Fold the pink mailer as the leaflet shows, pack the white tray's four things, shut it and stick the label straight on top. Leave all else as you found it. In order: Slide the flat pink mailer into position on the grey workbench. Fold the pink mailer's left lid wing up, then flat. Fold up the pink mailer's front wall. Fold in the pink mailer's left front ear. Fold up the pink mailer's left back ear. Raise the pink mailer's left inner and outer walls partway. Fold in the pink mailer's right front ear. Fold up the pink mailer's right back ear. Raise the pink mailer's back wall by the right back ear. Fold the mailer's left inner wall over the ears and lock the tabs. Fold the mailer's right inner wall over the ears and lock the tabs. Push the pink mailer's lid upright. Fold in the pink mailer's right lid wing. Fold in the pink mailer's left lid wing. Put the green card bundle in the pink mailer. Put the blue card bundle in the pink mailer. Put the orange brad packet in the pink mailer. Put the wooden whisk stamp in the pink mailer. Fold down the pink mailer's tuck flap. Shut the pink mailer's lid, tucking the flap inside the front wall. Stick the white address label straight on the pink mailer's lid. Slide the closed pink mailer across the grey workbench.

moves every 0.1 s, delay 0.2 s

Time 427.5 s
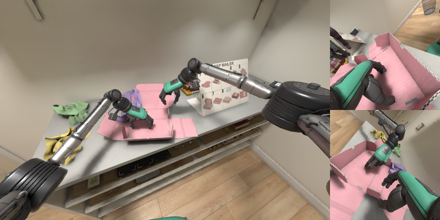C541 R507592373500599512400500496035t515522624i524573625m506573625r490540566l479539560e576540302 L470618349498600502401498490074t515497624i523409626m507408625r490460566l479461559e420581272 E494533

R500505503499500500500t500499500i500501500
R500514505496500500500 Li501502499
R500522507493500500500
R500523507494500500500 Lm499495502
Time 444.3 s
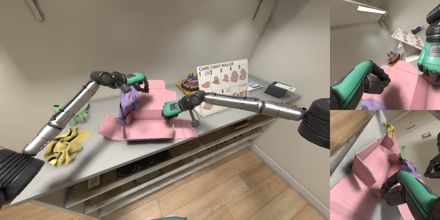C541 R506610359497591542400499495000t514540624i523551624m506551624r490543556l478542551e595545293 L475576374528590533441544432000t515453622i523450625m506453623r489457556l478458551e408571273 E494533

hold
hold
L491504498498499501500t505472483i496516492m499512492r500500501l500500501
L480506493496499503500t502495496i501494500m500493499r500501504l501502502
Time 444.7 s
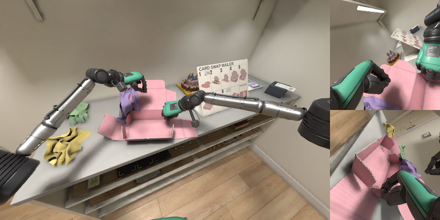C541 R506610359497591542400499495000t514540624i523551624m506551624r490543556l478542551e595545293 L474575373528591532440543432000t515453622i523450625m506453623r489457556l478458551e408570273 E494533

L468509487495498504500t500525503i503474502m501471503r501502508l501501504
Rt507539477m499481489 L461511483493498505500t500534503i501474500m501468502r500501506l501502504
L455514481492497506500t499533503m500475501l500501503
L454513481492497506500i499489498r500500502
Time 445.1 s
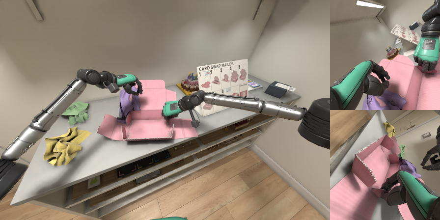C541 R506610359497591542400499495000t514540624i523551624m506551624r490543556l478542551e595545293 L462578367522594527440535428029t516472624i525429627m506428626r490459563l479460555e401570268 E494533

L456513481492497506500m500496500r500500502l500500502
L460512483492497506500i500496500r500500502
L469509488494498505500t500501500l501500502
L479507492496499503500r500501501
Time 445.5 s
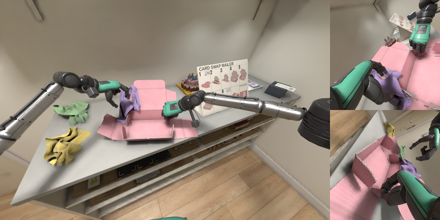C541 R506610359497591542400499495000t513540624i523551624m506551624r490543556l478542551e595545293 L443583359513598518441522422056t515489624i524418625m506417625r490459565l478461557e392567259 E494533

L490504497l500500502
L496502500l500500501
L500501502499500500500
hold
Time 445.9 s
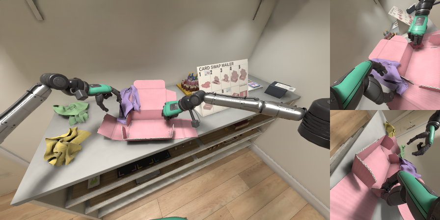C541 R506610359497591542400499495000t513540624i523551624m506551624r490543556l478542551e595545293 L437585356510598515442518421057t515489624i524417626m506417626r490460566l478461559e389566256 E494533

L501502502499499501500t500501500i500499500m500499500
L502505503499493503500
L503509504499486504500
L504511505499482505500t500501500
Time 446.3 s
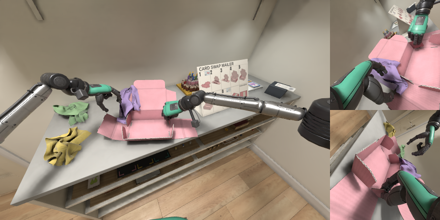C541 R506610359497591542400499495000t513540624i523551624m506551624r490543556l478542551e595545293 L438586356508599514444516419058t515490624i524416626m506416625r490460566l478461559e389566256 E494533

L503511505499482506500
L503510505499482506500
L503511505499482506500
L504511505499482505500
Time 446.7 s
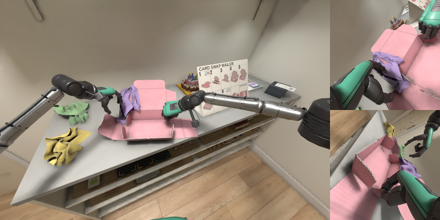C541 R506610359497591542400499495000t513540624i523551624m506551624r490543556l478542551e595545293 L438590357497599513466511407059t515490624i524416626m506416625r490460566l478461559e391568258 E494533

L504512506499482506500e510503512
L504514506498482506500
L503517505498483506500
L502522504499486505500
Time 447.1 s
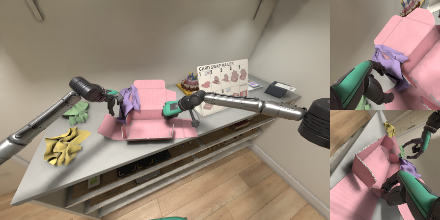C541 R506610359497591542400499495000t513540624i523551624m506551624r490543556l478542551e595544293 L439594359486599509490508401059t515490624i524416626m506416625r490460566l478461559e396569263 E494533

L502528504500490503500
L501530503500495502500
L500528502
L500524501
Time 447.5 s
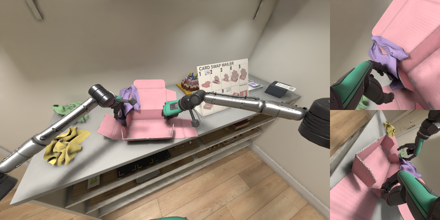C541 R506610359497591542400499495000t513540624i523551624m506551624r490543556l478542551e595544293 L440604360481598506505507400059t515490624i524416626m506416625r490460566l478461559e400573264 E494533

Rt506539477m499482490 L500519501
L500517502
L500516502
L500510501
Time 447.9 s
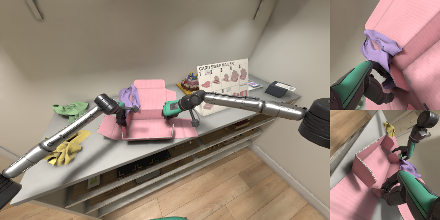C541 R506610359497591542400499495000t513540624i523551624m506551624r490543556l478542551e595544293 L440613359480598506505507400059t515490624i524416626m506416625r490460566l478461559e401576263 E494533

L500504501
hold
hold
hold
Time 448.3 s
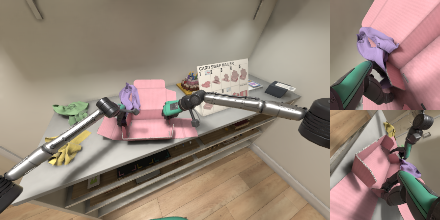C541 R506610359497591542400499495000t513540624i523551624m506551624r490543556l478542551e595544293 L440615359480598506505507400060t515490624i524416626m506416625r490460566l478461559e401576262 E494533

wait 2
Lt500496500i500503500m500504500
Lt500495500i500504500m500505500
Lt500495500i500505500m500505500
Lt500496500i500505500m500505500
Lt500496500i500505500m500505500
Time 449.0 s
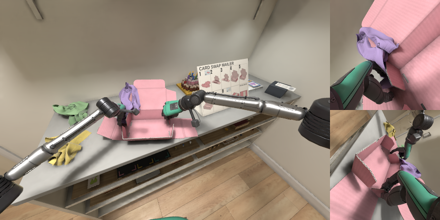C541 R506610359497591542400499495000t513540624i523551624m506551624r490543556l478542551e595544293 L440615359480598506505507400051t515486624i524420626m506421626r490460566l478461559e401576262 E494533

Lt500496500i500505500m500505500
Lt500496500i500506500m500505500
Lt500496500i500506500m500505500
Lt500496500i500506500m500505500
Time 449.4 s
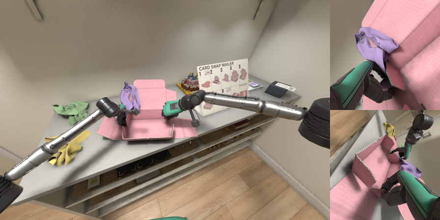C541 R506610359497591542400499495000t513540624i523551624m506551624r490543556l478542551e595544293 L440615359480598506505507400040t515482625i524426626m506427626r490460566l478461559e401576262 E494533

Lt500496500i500506500m500506500
Lt500495500i500506500m500506500
Lt500495500i500506500m500506500
Lt500495500i500507500m500506500
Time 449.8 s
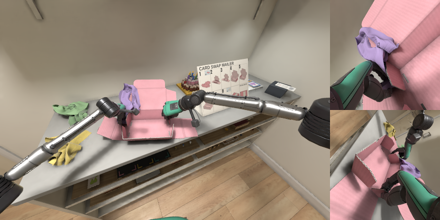C541 R506610359497591542400499495000t513540624i523551624m506551624r490543556l478542551e595544293 L440615359480598506505507400028t515477625i524433626m506434626r490460566l478461559e401576262 E494533

Lt500495500i500507500m500506500
Lt500495500i500507500m500506500
Lt500495500i500507500m500506500
Lt500494500i500507500m500506500
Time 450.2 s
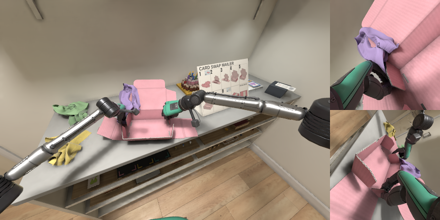C541 R506610359497591542400499495000t513540624i523551624m506551624r490543556l478542551e595544293 L440615359480598506505507400014t515471625i524441626m506442626r490460566l478461559e401576262 E494533

Lt500494500i500508499m500506500
Lt500494500i499508498m500506500
Lt500493499m500506499
Lt500493499
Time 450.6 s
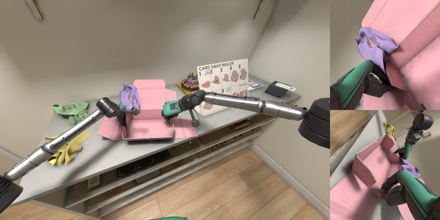C541 R506610359497591542400499495000t513540624i523551624m506551624r490543556l478542551e595544293 L440615359480598506505507400001t515465625i524450626m506449626r490460566l478461559e401576262 E494533

Lt500493499
Lt501487496i498505498m499507496r500500499
Lt503471487i496514494m498515491r500500497l501500498
Lt505458477i493521490m497522486
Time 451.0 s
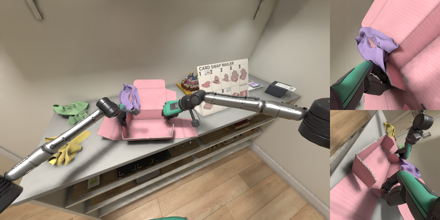C541 R506610359497591542400499495000t513540624i523551624m506551624r490543556l478542551e595544293 L440615359480598506505507400000t515463625i524450625m507450627r490460566l478461559e401576262 E494533

Lt506457474i491521489m497523485r500500497l501500497
Lt506458475i491518491r500500497
Li492519490r500500497l500500498
Lr500500497l500500498
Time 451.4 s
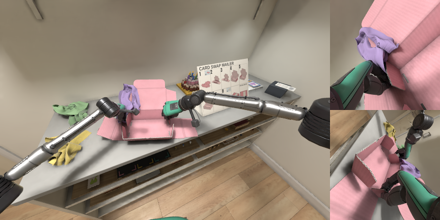C541 R506610359497591542400499495000t513540624i523551624m506551624r490543556l478542551e595544293 L440615359480598506505507400000t514461624i524453625m506452626r490460562l479461556e401576262 E494533

Lt507458475i492520489r500499497l500499498
L500499501r500499497l500499498
L498493500l500499498
L496486498r500499498l500499498
L495483498
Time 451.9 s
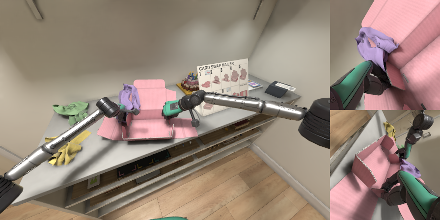C541 R506610359497591542400499495000t513540624i523551624m506551624r490543556l478542551e595544293 L440614359480598506505507400000t514460624i524452625m506452626r490460558l478459553e401576262 E494533

L496482498r500499499l500499499
L497479499499500500500r500499499
L496476499r499498499e494489503
L496475500
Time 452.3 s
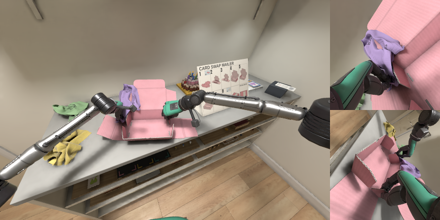C541 R506610359497591542400499495000t513540624i523551624m506551624r490543556l478542551e595544293 L438607358480598506505507400000t514460624i524452625m506452626r490459556l478458551e399574262 E494533

L497479500
L499488500
L500497501
hold
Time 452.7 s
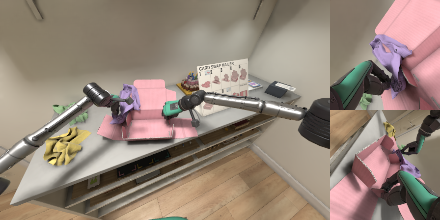C541 R506610359497591542400499495000t513540624i523551624m506551624r490543556l478542551e595544293 L437597357480598506505507400000t514460624i524452625m506452626r490457556l478458551e397570263 E494533

hold
hold
L503491506502502498500
L507482510504505496500
L509476513506507495500
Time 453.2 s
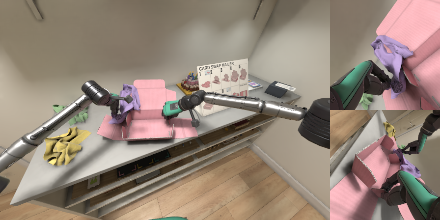C541 R506610359497591542400499495000t513540624i523551624m506551624r490543556l478542551e595544293 L437597357480598506505507400000t514460624i524452625m506452626r490457556l478458551e397570264 E494533

L510476514506507495500
L511477517506508495500
L513479521506509494500
L514482524505510493500
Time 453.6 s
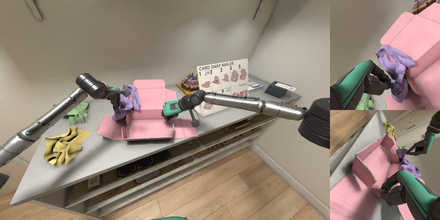C541 R506610359497591542400499495000t513540624i523551624m506551624r490543556l478542551e595544293 L441587363488598515496515401000t514461624i524452625m506452626r490457556l478458551e398568266 E494533

L515484527505510493500
L517488528505510494500
L517492528506510495500t507457475
L517497527506510495500
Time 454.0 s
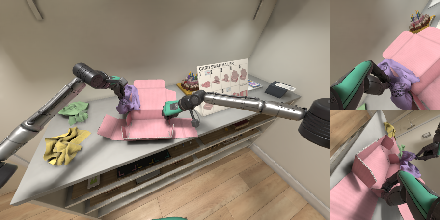C541 R506610359497591542400499495000t513540624i523551624m506551624r490543556l478542551e595544293 L447579373500597523484523404000t514461624i524453625m506452626r490457556l478458551e402567271 E494533

L517502526506510496500
L518505526506510497500
L518508525506510498500
L515510520505508499500
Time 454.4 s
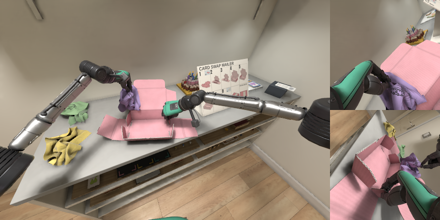C541 R506610359497591542400499495000t513540624i523551624m506551624r490543556l478542551e595544293 L455578383510595530472532409000t514460624i524453625m506452626r490457556l478458551e408566276 E494533

L512511516503506499500
L510512513501504500500
L509512511501503500500
L506509507
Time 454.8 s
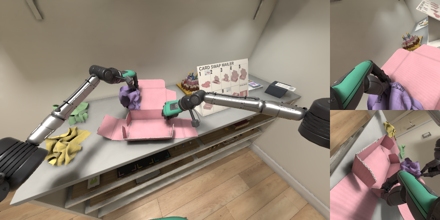C541 R506610359497591542400499495000t513540624i523551624m506551624r490543556l478542551e595544293 L461581391515593534464537415000t514460624i524453625m506452626r490457556l478458551e414566279 E494533

hold
hold
hold
hold
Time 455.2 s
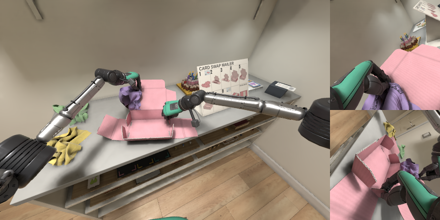C541 R506610359497591542400499495000t513540624i523551624m506551624r490543556l478542551e595544293 L463583393515593535462538416000t514460624i524453625m506452626r490457556l478458551e416566280 E494533

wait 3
Rm499483491
hold
L500502502
L501506503
L502509504
L501508504
hold
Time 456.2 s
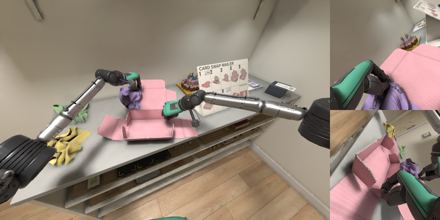C541 R506610359497591542400499495000t513540624i523551624m505552624r490543556l478542551e595544293 L463585393515593535462538416000t514460624i524453625m506452626r490457556l478458551e416567280 E494533

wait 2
Lt506460477i493518490m497520486
Lt504478489i497505497m499506494r500501502l500500501
Lt501505499i501486501m500485500r500502506l501502505
Lt501519501i501477501m500481500r500502509
